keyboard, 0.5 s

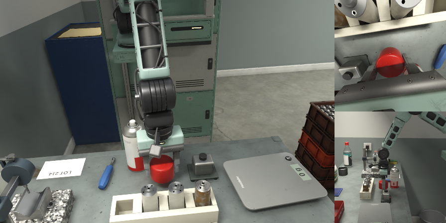R -32 455 470, 0 100 0, -98 0 -17, 65. Camera 1355, -2 51 86, 100 4 0

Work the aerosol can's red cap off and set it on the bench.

> f28 x6
